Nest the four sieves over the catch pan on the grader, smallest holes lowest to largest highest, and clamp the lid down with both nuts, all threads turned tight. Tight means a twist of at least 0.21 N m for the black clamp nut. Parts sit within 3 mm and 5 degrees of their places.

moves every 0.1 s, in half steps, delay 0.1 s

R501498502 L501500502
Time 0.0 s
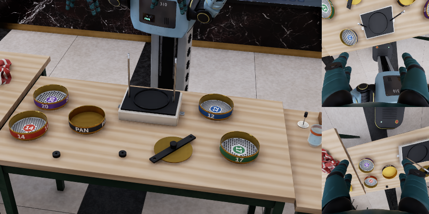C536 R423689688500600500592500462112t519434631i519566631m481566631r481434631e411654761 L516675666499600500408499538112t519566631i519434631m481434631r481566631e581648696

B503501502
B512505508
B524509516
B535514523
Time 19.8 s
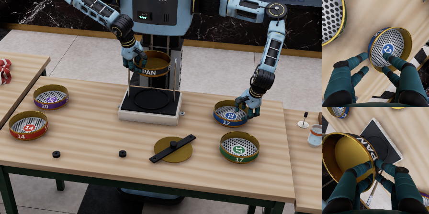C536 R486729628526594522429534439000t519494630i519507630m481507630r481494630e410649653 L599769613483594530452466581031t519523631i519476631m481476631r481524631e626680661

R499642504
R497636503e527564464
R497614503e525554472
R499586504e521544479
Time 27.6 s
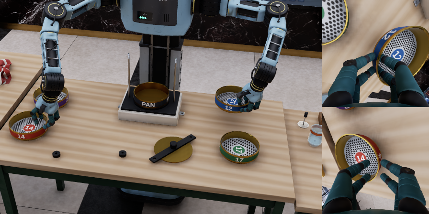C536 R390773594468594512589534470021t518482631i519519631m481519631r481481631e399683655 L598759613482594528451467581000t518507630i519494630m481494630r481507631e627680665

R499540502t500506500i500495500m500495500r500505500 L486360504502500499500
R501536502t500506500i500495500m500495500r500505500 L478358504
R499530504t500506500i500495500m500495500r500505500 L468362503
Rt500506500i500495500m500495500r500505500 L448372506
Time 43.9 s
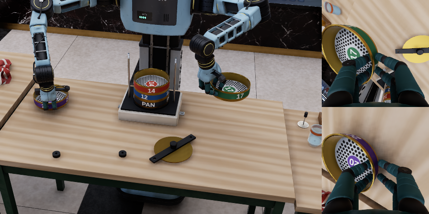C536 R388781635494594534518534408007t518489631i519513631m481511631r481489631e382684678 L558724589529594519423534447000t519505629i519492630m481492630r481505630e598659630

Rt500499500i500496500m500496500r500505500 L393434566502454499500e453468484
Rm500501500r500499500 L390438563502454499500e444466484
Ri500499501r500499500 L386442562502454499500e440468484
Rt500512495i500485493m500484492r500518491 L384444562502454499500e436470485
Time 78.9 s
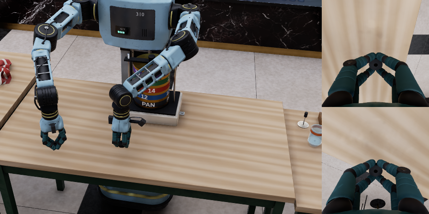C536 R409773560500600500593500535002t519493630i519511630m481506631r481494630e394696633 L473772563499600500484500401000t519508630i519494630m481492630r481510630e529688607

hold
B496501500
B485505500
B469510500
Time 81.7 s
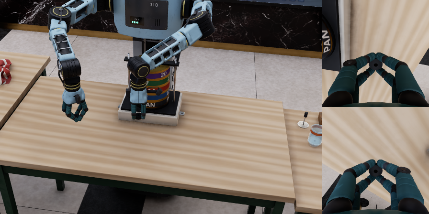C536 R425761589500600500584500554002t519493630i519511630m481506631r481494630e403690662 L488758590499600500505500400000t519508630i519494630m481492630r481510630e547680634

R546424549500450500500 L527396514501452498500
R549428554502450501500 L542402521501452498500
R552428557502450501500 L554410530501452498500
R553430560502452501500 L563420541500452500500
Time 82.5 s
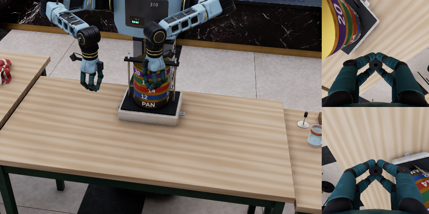C536 R442735607500600499538501593002t519493630i519511630m481506631r481494630e395677668 L503727600499600499560500420000t519508630i519494630m481492630r481510630e566660641

R560436564502450499500e507468504 L559448584502452499500
R558434565502450499500 L557450588502450499500
R560436566500450500500 L557454590502450499500
R560434566500452500500 L554458591502452499500
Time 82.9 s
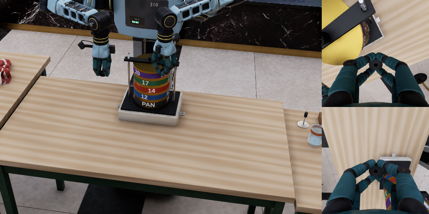C536 R451725616500600499513501599002t519493630i519511630m481506631r481494630e395672670 L512719612499600499578500438000t519508630i519494630m481492630r481509630e578652650

R560436566502452501500 L551462588502454499500
R560438566502452501500 L542472575502462499500
R558442565502450501500e524470497 L532486555502472499500
R559446563501450498500 L519496535502484499500
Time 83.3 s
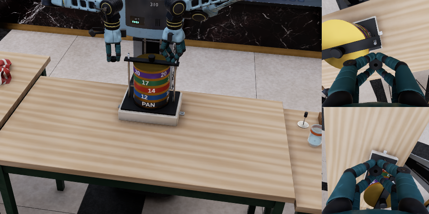C536 R462713628500600499481501598002t519493630i519511630m481506631r481494630e398667670 L521712628499600499593500463000t519508630i519494630m481492630r481509630e589649660

R557452563502450499500
R559462563502452499500
R557472563502452501500
R551492559500456500500
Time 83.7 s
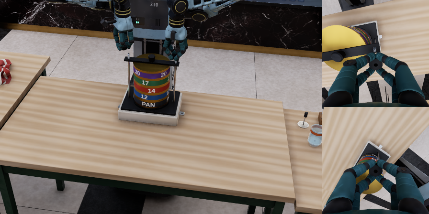C536 R472706639500600500454500589002t519493630i519511630m481506631r481494630e402663669 L523712630500600500595500467000t519508630i519494630m481492630r481509630e592650662

R545512553500460500500e522498488
R532534539501472498500e514506489
R518544524501482498500
R507536512
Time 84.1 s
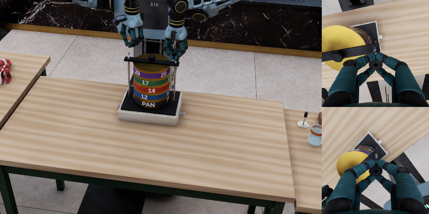C536 R479708646500600499436500577002t519493630i519511630m481506631r481494630e406662667 L523712630500600500594500467000t519508630i519494630m481492630r481509630e592650662

hold
R499506504500500500500
R499500502
hold
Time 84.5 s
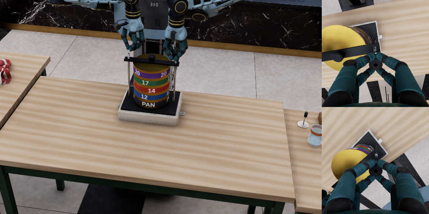C536 R480712647500600500434500575002t519493630i519511630m481506631r481494630e406664666 L523712630500600500594500467000t519508630i519494630m481492630r481509630e592650662

L499498502
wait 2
R498500501 L498498501
R496500501
hold
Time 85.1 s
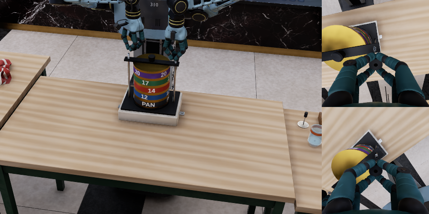C536 R480712647500600500434500576002t519493630i519511630m481506631r481494630e406664666 L523712630500600500594500467000t519508630i519494630m481492630r481509630e592650662

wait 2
L499498504
hold
R498498501 L500498506
R494500498 L500500508
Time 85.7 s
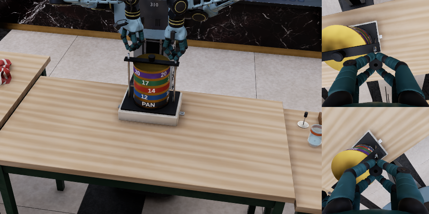C536 R480712647500600500434500576002t519493630i519511630m481506631r481494630e406664666 L523712630500600500594500467000t519508630i519494630m481492630r481509630e592650662

R490500497 L500500513
R488502497 L502502515
R488502497 L502502515
R488502497 L502502515
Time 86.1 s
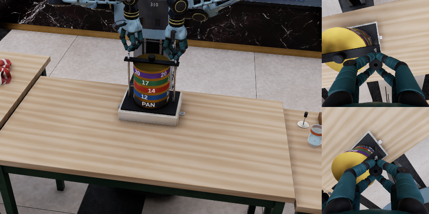C536 R478712646500600500434500575002t519493630i519511630m481506631r481494630e405664666 L523712632500600500594500467000t519508630i519494630m481492630r481509630e592650662

R489502495 L502500515
R489502495 L502500515e509512497
R489502495 L502500515e510516495
R488504497 L502502515
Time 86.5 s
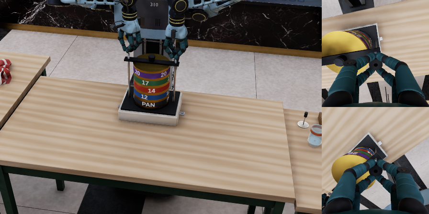C536 R477712645500600500434500576002t519493630i519511630m481506631r481494630e404665667 L523712634500600500594500467000t519508630i519494630m481492630r481509630e593650663

R490506497 L502504513500498500500
R492508500 L500506513
R496510501 L501508511
R498512501 L500512506
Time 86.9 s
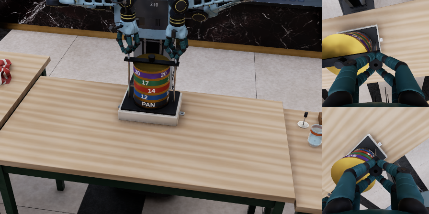C536 R475714644500600500434500575002t519493630i519511630m481506631r481494630e403666667 L524713636500600500595500468000t519508630i519494630m481492630r481509630e595652663

R499512502 L501512504
R499512502 L499512502
R499512502 L499512502
R497512503 L498512501
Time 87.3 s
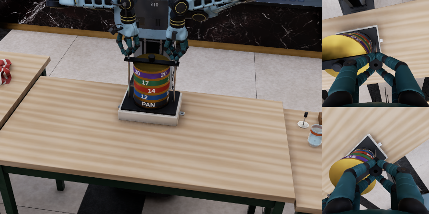C536 R475716644500600500434500576002t519493630i519511630m481506631r481494630e402667667 L524715636500600500595500468000t519508630i519494630m481492630r481510630e595653663

R499512504 L499514504
R499512504 L499512504
R499512502 L499512504
R498512501 L498512501
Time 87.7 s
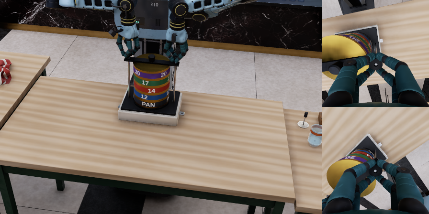C536 R475718644500600500434500576002t519493630i519511630m481506631r481494630e402668666 L524718636500600500595500468000t519508630i519494630m481492630r481510630e595653662

R498510501 L499510502
hold
R497504503 L497502503
hold
R498500501 L498498501
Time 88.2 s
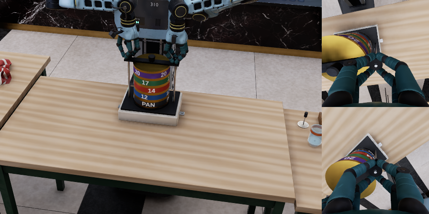C536 R475719644500600500434500575001t519493630i519510630m481506630r481494630e402669666 L524719636500600500595500468000t519508630i519494630m481492630r481510630e595654662

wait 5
R497500503500516500500 L497500503500518500500
R497500503500538500500t499506498i500490496m500488495r500510496 L497502503500538500500t499494498i500510496m500509496r500490496
R497500503500574500500i500491496m500489495 L497502503500574500500
R497500503500606500500t499506498r500509496e502480507 L497502503500606500500t499495498
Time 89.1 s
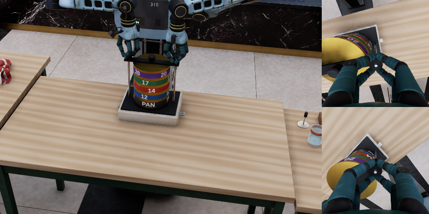C536 R475719644500600500441500580001t519493630i519510630m481506631r481494630e402668666 L524719636500600500592500460000t519508630i519494630m481492630r481510630e595654661

R498502501500628500500i500492496m500489495 L498502501500628500500i500509496m500508497r500490496
R498502501500636500500i500492497e503472509 L498502501500638500500e503520488
R497502503501638498500 L498502501500640500500r500491496
R497500503501638498500t499506498e503472511 L496502501500640500500
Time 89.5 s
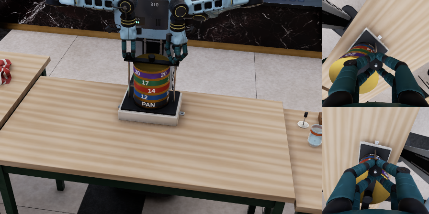C536 R475719644500600500493500600002t519492631i519510630m481506631r481494631e402665667 L524719636499600500557500418000t519508630i519494631m481492630r481510630e596658660

R497500503501640498500m500490496 L495502503500640500500m500507497
R497502503500640500500e507470512 L495502503500640500500
R497502503500640500500 L495502503500640500500
R497502503500638500500e511468514 L495502503500640500500e498514491
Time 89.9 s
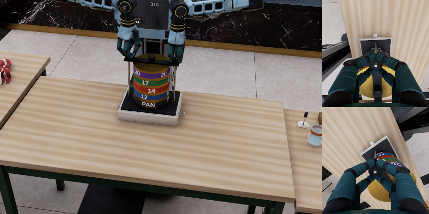C536 R475719644500600500567500574002t519492631i519510630m481506631r481493631e403660670 L524719636499600500480500402000t519508630i519494631m481492630r481510630e597661658

R497500503501638498500 L495502503500640500500
R497500503501638498500e512466516 L493502504500640500500
R499502504501640498500 L494502505500640500500
R499500504500640500500e516466515 L494502505500640500500
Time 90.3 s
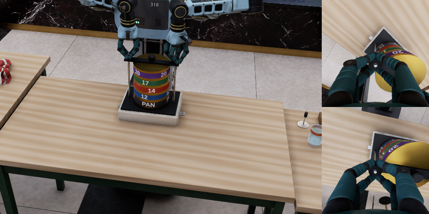C536 R475719644500600500600500493001t519493631i519510630m481506631r481494631e404655672 L524719636500600500410500456000t519507630i519493631m481492630r481509630e597664657

R499500504500640500500 L494502505500640500500
R499500504500640500500e518464518 L494502505500640500500t500497498r500493497e500512494
R499502504500638500500 L496502505500642500500
R499502504500638500500e522462523 L496502505500642500500
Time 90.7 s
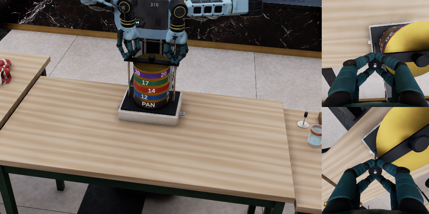C536 R475719644500600500564501423001t519493631i519510630m481506631r481493631e406649675 L524719636500600500406500534000t519507630i519493631m481491631r481509630e598667655

R499502504500638500500 L496502505502640501500
R499500504498640499500e526460526 L496502505502640501500e500512494
R499500504498640499500 L496502505502640501500t499497499m500509496r500494498
R499500504498640499500 L494500505500640500500
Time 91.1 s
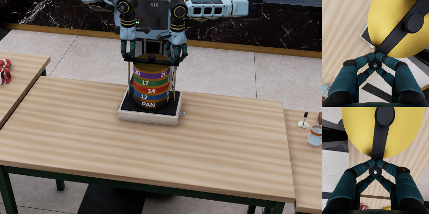C536 R475719644500600501488501401001t519493631i519510630m481506631r481494631e410643679 L524719636500600500460500592000t519507629i519493631m481491631r481509630e598669654

R499500504500638500500e520476516 L494502505500640500500
R499500502500638500500e512490508 L494502505500640500500r500493497
R499500502500638500500 L496502505502640501500e497510495
R499500502498634499500 L496500505501636498500
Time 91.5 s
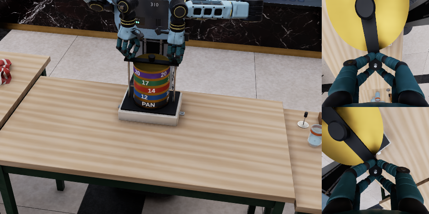C536 R475719644500600501427500432001t519493631i519510631m481506631r481494630e414638682 L524719636500600500529500596000t519507630i519493631m481491630r481509630e598671653

R499500502498610499500 L496500505500612500500
R499500502498580499500 L496502505500580500500
R498500501500544500500 L497502503500546500500
R498500501500520500500
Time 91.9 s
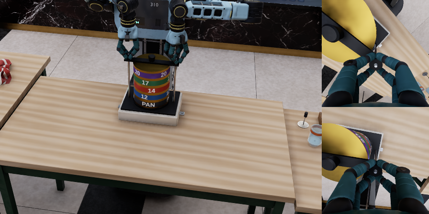C536 R475719644500600500400500503001t519493631i519510631m481506631r481494630e417635685 L524719636499600500588501548000t519508630i519494631m481492630r481510630e598673653

hold
hold
hold
R498500501500498500500t499504498i500494497m500492496r500507497 L497500503500498500500t500497499i500507497m500506498
R498498501500494500500t499498499i500499499m500499498r500500499 L497498503500492500500t500502500i500499499m500500499r500498499
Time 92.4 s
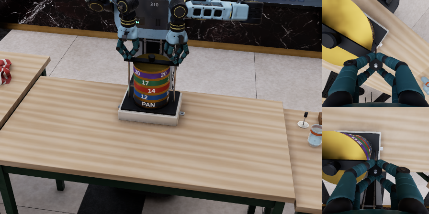C536 R475719644500600500401500511001t519493631i519510631m481506631r481494630e418635685 L524719636500600500592501540000t519508630i519494630m481492630r481510630e598673653

R498498501500476500500t499492500i500505500m500508499r500492500 L497498503500476500500t500507501i500491500m500493501r500505500
R498498501500454500500t499490500i500507500m500511500r500490500 L497498503500454500500t499509501i500489501m500491501r500507501
R499496502500420500500t499491501i500507501m500511501r500489501 L496498505500422500500t499508501i500488501m500491501r500507501e499486504
R499498502500392500500t500494501i500504501m500509501r500491501 L498498506500392500500i500493501r500506501
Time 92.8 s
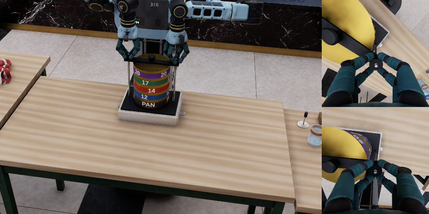C536 R475719644500600501400500504008t519489630i519513630m481509630r481491630e417636685 L524719636500600500589501547006t519512631i519490630m481489630r481512630e598673653

R499500504501372498500t500499500m500503500r500496500e467536471 L499498504500372500500t500501500i500498500m500498500r500504500
R497500503501364498500r500499500 L499498502500366500500r500501500
R497500503500362500500m500499500r500501500 L499498502500364500500r500499500
R499500502498362499500m500499500e474538474 L499500502500364500500e499488504
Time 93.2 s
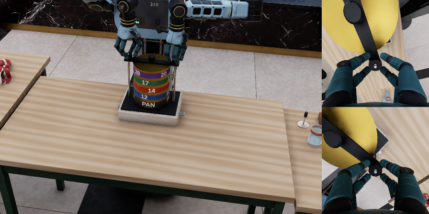C536 R475719644500600501422500437020t518482631i519518631m481518631r481481631e412641680 L524719636500600500537500593019t518518631i519482631m481482631r481519631e598671654

R499500502498362499500i500499500r500501500 L499500502500362500500
R499500502500362500500e482536478 L499500502500362500500
R499498502500362500500 L499498504500362500500
R499498502500362500500e485536481 L499498502498364499500e498484508
